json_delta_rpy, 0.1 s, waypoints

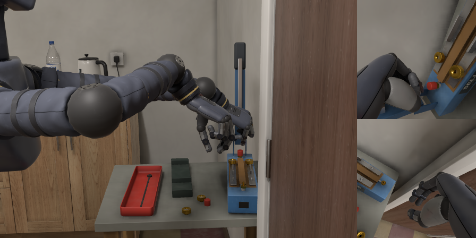R 591 -178 202, 0 0 -100, 97 -24 0, 11, tips 15 34 125, 23 59 125, 7 60 126, -10 40 66, -21 39 60. L 742 117 117, 19 43 -88, -88 47 4, 0, tips 29 -51 84, 16 -54 126, 6 -44 79, -11 -40 73, -26 -38 71. Base. Camera 374 -1163 525, 13 96 -24, 99 -14 -2

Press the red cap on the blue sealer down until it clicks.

{"right": {"position": {"x": 0.7, "y": 0.2, "z": 0.2}, "grip": 0.11, "thumb": {"thumb_x": 0.0, "thumb_y": -0.2, "thumb_z": 0.0}, "index": {"index_x": 0.0, "index_y": -0.6, "index_z": 0.0}, "middle": {"middle_x": 0.0, "middle_y": 0.1, "middle_z": 0.0}, "ring": {"ring_x": 0.0, "ring_y": 0.1, "ring_z": -0.6}, "little": {"little_x": 0.2, "little_y": -0.1, "little_z": 0.0}}, "left": {"position": {"x": 0.3, "y": -0.3, "z": -0.1}, "rotation": {"roll": -0.3, "pitch": -0.4, "yaw": 0.0}, "thumb": {"thumb_x": -6.0, "thumb_y": 4.0, "thumb_z": -3.0}, "index": {"index_x": 1.0, "index_y": 4.0, "index_z": -1.0}, "middle": {"middle_x": 0.0, "middle_y": 1.0, "middle_z": -5.0}, "ring": {"ring_x": 1.0, "ring_y": 0.0, "ring_z": -7.0}, "little": {"little_x": 3.4, "little_y": -0.3, "little_z": -9.9}}, "base": {"forward": -0.1, "left": 0.0, "turn_left": 0.0}}
